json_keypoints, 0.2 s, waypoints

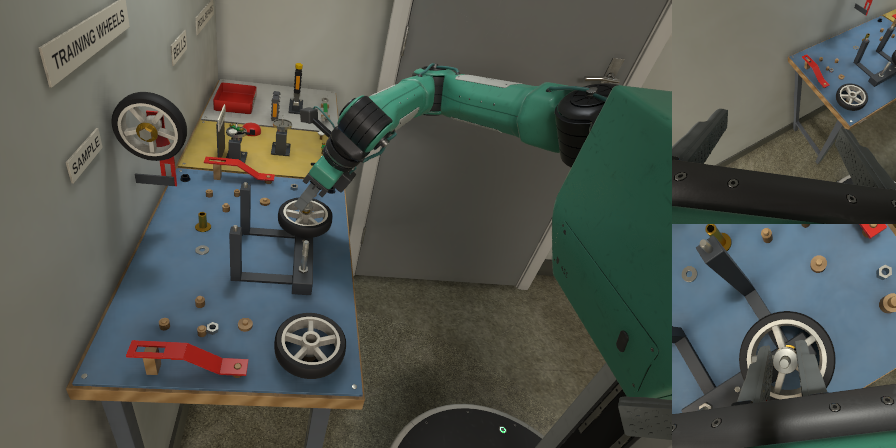R 524 -323 919, 41 -17 -90, -40 -92 -1, 24. L 378 316 1208, 71 -39 -59, -59 -79 -18, 110. Base. Camera 552 392 1413, -11 -79 -61, -99 4 13
{"right": {"points": [474.5, -302.2, 1026.3, 532.4, -302.7, 918.9, 514.8, -343.0, 918.6]}, "left": {"points": [293.1, 363.2, 1278.5, 339.5, 264.9, 1195.9, 416.1, 367.3, 1219.4]}, "base": [0.0, 0.0, 0.000]}

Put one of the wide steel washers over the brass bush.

{"right": {"points": [474.6, -302.5, 1016.8, 527.7, -313.9, 909.3, 519.7, -332.2, 909.1]}, "left": {"points": [293.2, 363.1, 1278.5, 339.6, 264.9, 1195.9, 416.2, 367.2, 1219.4]}}
